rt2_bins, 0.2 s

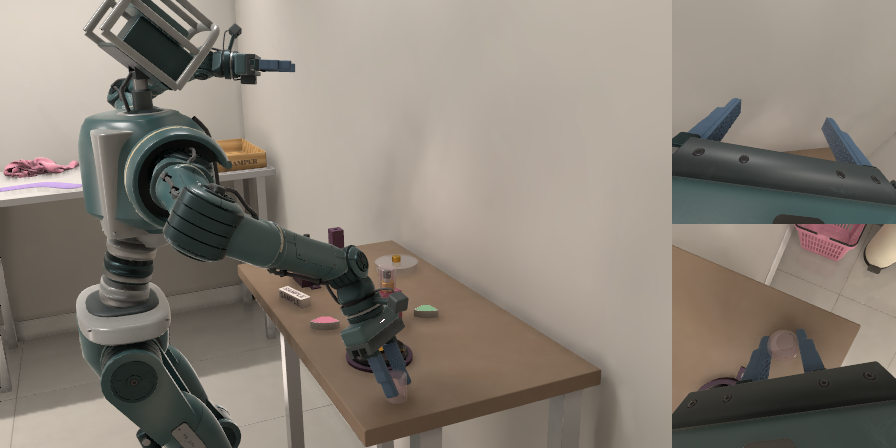R 318 -503 27, 25 -36 -90, -82 -57 0, 34. L 403 204 501, 91 -40 -7, -40 -91 11, 110. Base. Camera -140 -1397 595, 36 89 -28, 92 -39 -4

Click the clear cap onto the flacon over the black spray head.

0 128 133 143 129 132 140 253 128 128 128 128 128 128 0 128 128 128
